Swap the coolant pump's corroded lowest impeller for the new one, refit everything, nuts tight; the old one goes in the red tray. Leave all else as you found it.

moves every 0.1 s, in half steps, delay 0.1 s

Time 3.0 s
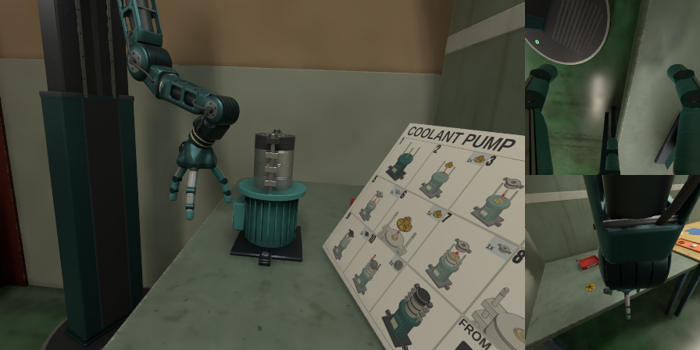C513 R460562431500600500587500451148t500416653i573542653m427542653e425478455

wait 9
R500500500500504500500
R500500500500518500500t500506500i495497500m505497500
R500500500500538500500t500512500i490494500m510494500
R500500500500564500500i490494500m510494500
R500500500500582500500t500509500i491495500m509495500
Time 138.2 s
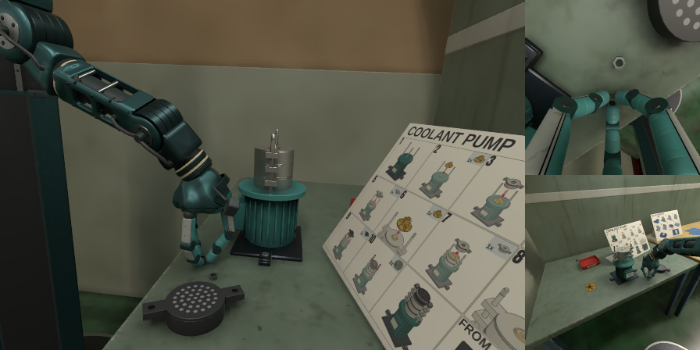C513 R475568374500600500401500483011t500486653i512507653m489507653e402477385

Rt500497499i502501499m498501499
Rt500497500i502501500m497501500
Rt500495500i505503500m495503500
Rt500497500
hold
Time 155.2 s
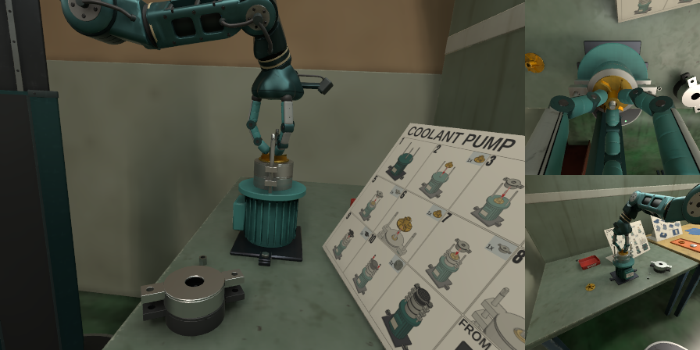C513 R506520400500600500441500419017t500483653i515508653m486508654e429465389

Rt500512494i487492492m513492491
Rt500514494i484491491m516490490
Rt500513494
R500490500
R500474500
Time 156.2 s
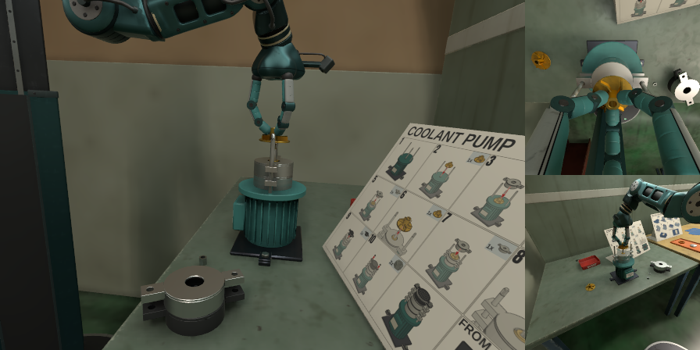C513 R505508400501600500441500419014t500485652i513508652m487508652e430464389

R491464467500514502500
R485482443500524500500
R478494422500536500500
R472502406500544500500
R467510394500550500500
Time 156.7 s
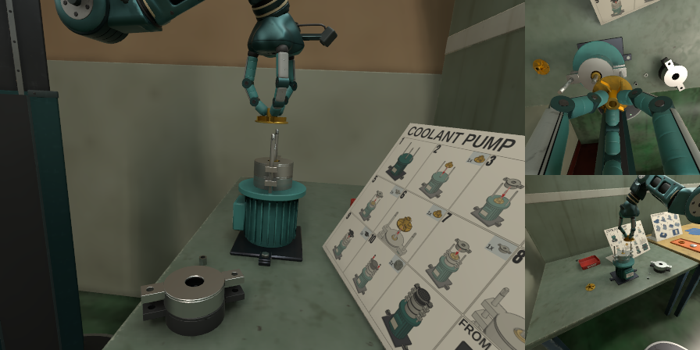C513 R502501386500600500425500434014t500485652i513508652m487508652e426467383

R463528395500552500500
R462546401500550500500
R461564413500544500500
R462580427498538500500
R463590437498536500500
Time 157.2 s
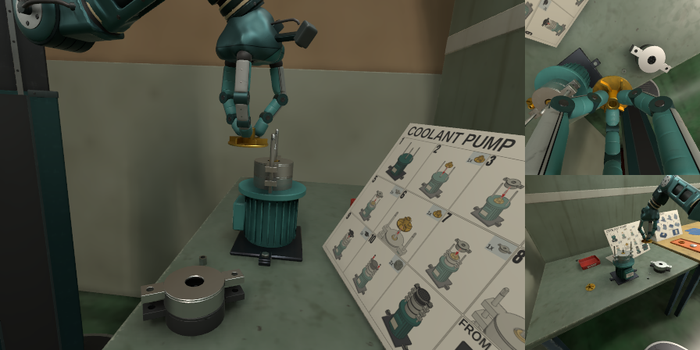C513 R492513361501600501404501472014t500485652i513508652m487508652e414473378

R463596441498534500500
R463596443498532500500
R463594445500532500500
R468586448500528500500
R472576456498524500500
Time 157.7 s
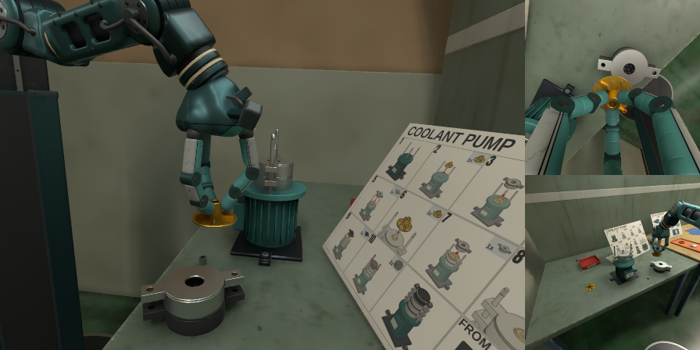C513 R482538345500600501400500503014t500485652i513508652m487508652e407475376

R482558469498516500500
R491542485498510498500
R498524494498504498500
R498510500i486490491m515491491
Ri486490491m515491491
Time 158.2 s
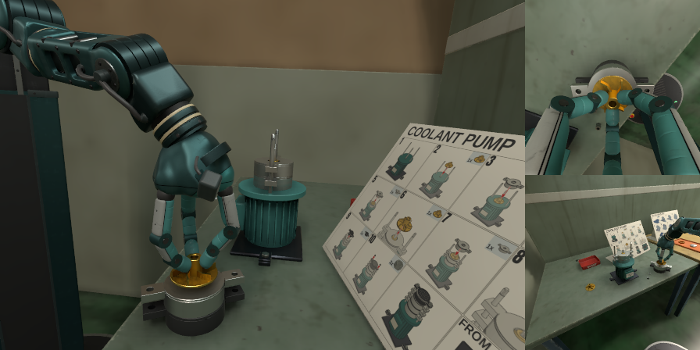C513 R479550340500600500401500513014t500485652i513508652m487508652e407475375

Ri486490491m515491491
Ri486490492
R500504500i486490492
R500512500500500498500i486490492
R502512500i486490491m515490491
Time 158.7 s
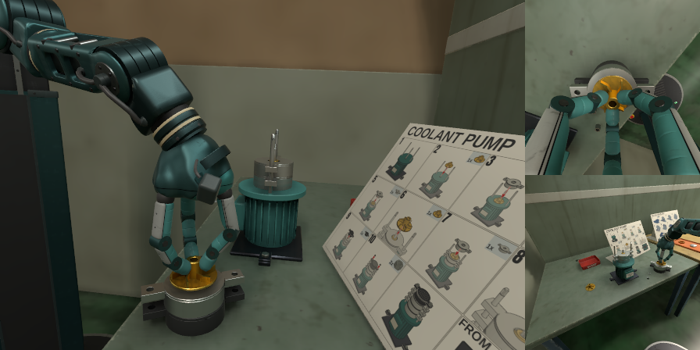C513 R479551340501600500401501513014t500485652i513508652m487508652e407475375

Ri486490491m515490491
Ri486490491m514490491
Ri486490492m514490492
Ri486490492m514490492
R500500500t500507497i493495496m508495496
Rt500499500i499500500m501500500
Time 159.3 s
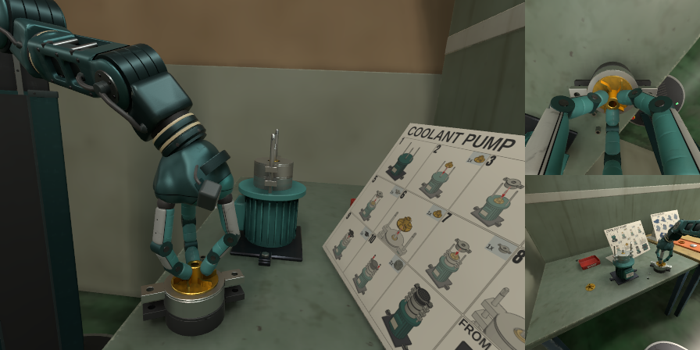C513 R479552340501600500401501513014t500485652i513508652m487508652e407475375

Ri501500500m499500500
Rt500498500i501501500m499501500
Rt500498499i502501499m498501499
Rt500498499i502501499m498501499
Rt500492500i507504500m492504500
hold
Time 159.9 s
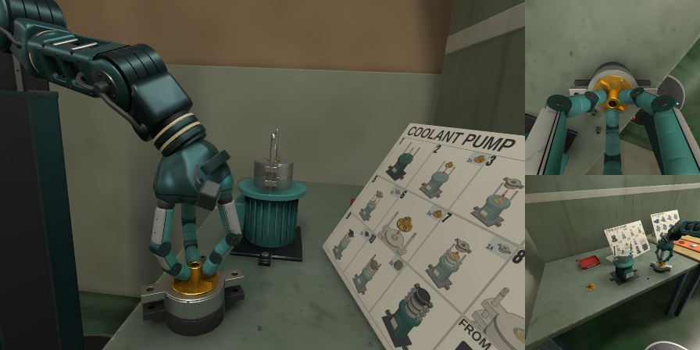C513 R479552340501600500401501513021t500481652i516509651m484509652e407475375

hold
hold
hold
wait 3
R500494500
R500482500500500502500
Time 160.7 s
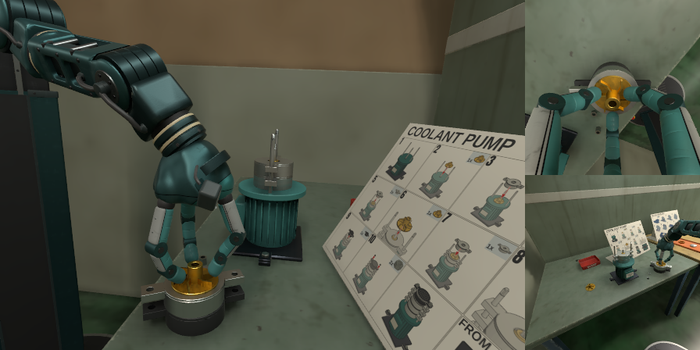C513 R479552340501600500401501513035t500474652i522513652m477513653e407475375

R500472500
R500464500
R498464500
R498470500
R500480500
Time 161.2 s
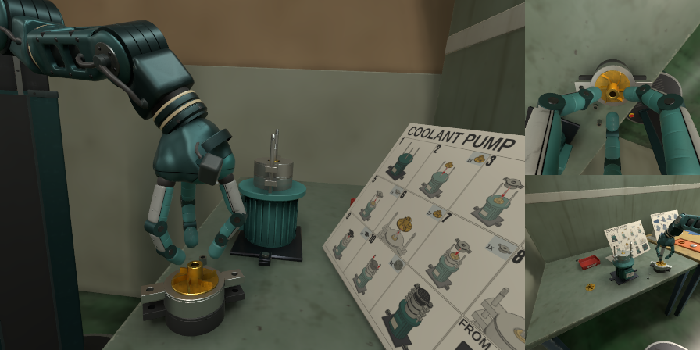C513 R479544340501600500401501513035t500474652i522513652m477513653e405475376

hold
hold
R500500500
hold
R500490502500498500500t500494500i505503500m495503500
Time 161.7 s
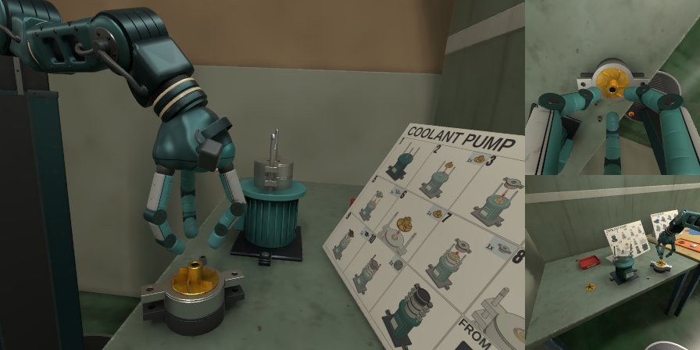C513 R479542340500600500401500513035t500474652i522513652m477513653e405475376

R504476506500496500500t500488500i510506500m490506500
R511454513500492500500t500484500i514508500m486508500
R516432519500488502500t500482500i516509500m484509500
R520412526500484502500t500483500i516509500m485509500
R523400534500480500500
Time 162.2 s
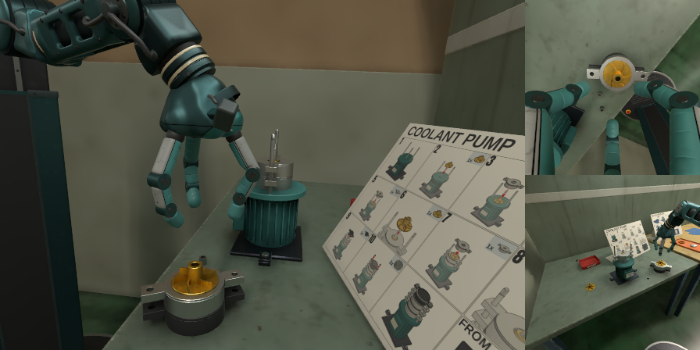C513 R482528344500600500400500505076t500453652i540523652m460523653e407475377

R528398546502474500500
R533406562502468502500
R538424579500460502500
R542446597500452500500
R543470607502448500500
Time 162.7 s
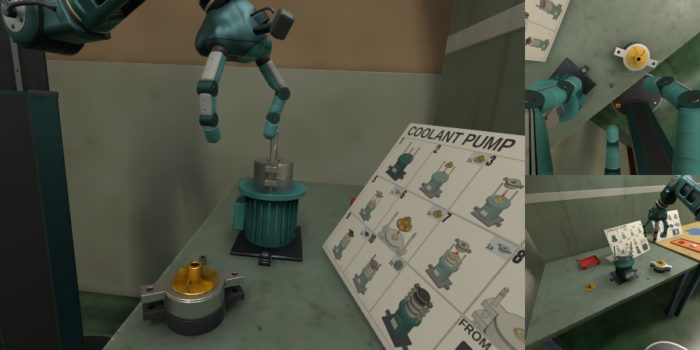C513 R491507361500600499404500473089t500447652i546526652m454526653e416472378

R543488611502444502500
R541496611502446502500
R541498609502446500500
R536500599502452500500
R531500584502458500500
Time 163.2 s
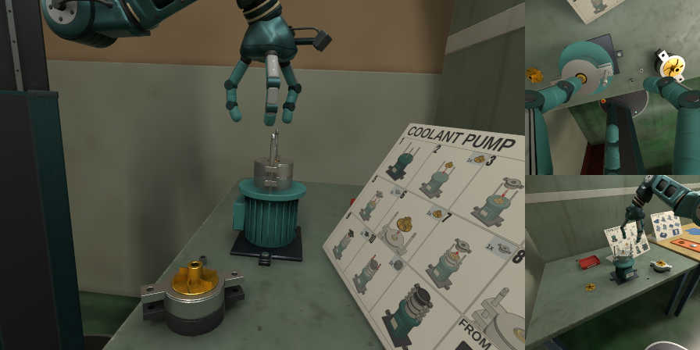C513 R502505390499600500428499431089t500447652i546526652m454526653e427467385

R523500564502468498500
R515500543502480498500
R508500523500490500500
R503498510500496500500
hold
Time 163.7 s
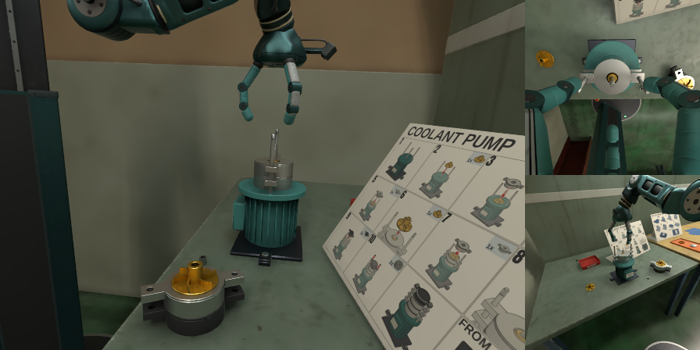C513 R506505400500600500441499419089t500447652i546526652m454526653e432464389

R500500498
hold
R500508498
R500522500
R500538500
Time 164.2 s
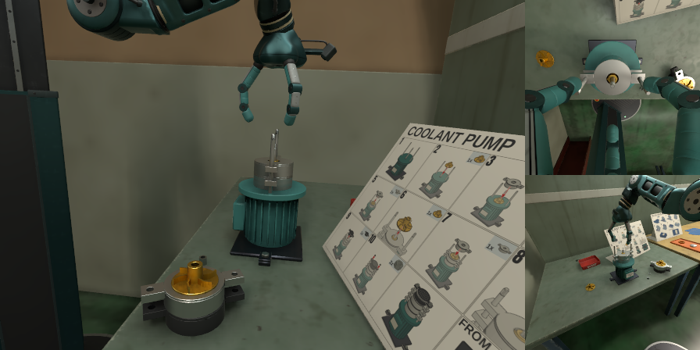C513 R506507400500600500441500420089t500447652i546526652m454526653e431464389

R500552500
R500564498
R500568498
R500562498502500498500
R498552500
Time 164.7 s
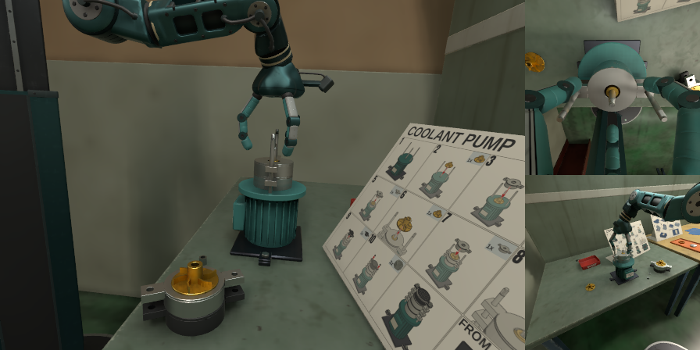C513 R506523400500600500441500419089t500447652i546526652m454526653e429465389

R498540500
R500530500
R500520500
hold
hold
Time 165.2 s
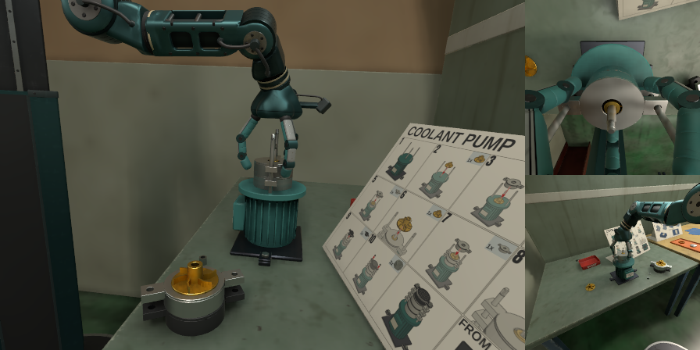C513 R505530400500600501441501420089t500447652i546526652m454526653e429465389

hold
Rt500505500i495497500m504498500
hold
Rt500505500m504498500
Rt500505500i496498500m504497500
Rt500505500i496498500m504497500
Rt500501500i496498500m504497500
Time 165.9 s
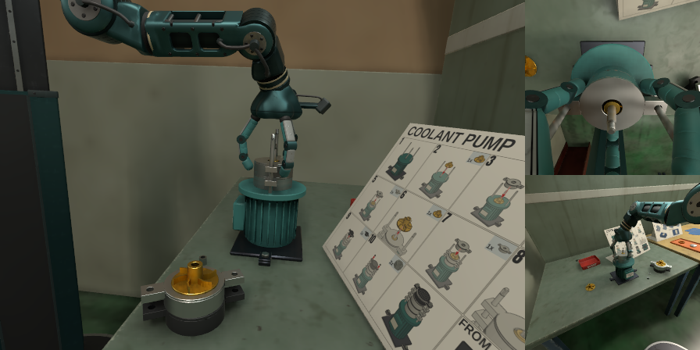C513 R505530400500600501441501420078t500453652i541524652m459524653e429465389

Ri499500500m501500500
Rt500507499i492495499m508495498
Rt500514497i484490496m516490496
Rt500519496i477487494m522487494
R500490500
R500472500
R502450500i479488494
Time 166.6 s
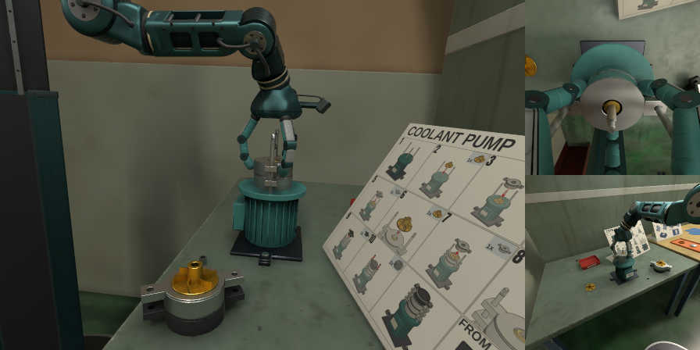C513 R506528400500600501441501420073t500455652i539522652m461522652e429465389

R500436500
R500430500
R500430500
R500432498
R497436492500502502500
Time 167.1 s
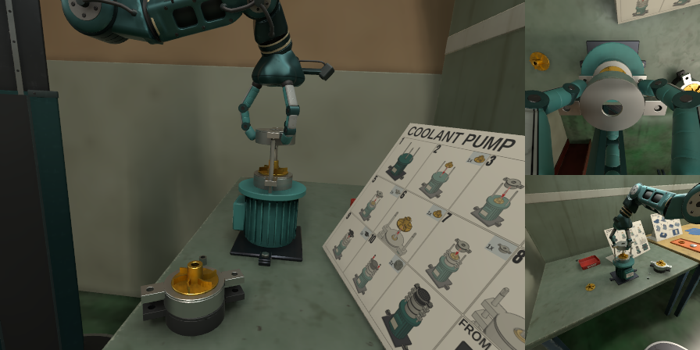C513 R506511400500600501441501420073t500455652i539522652m461522652e430465388

R494448476500510500500
R489466457500520500500
R478486431500532502500
R472496406500544502500
R467506390500550500500
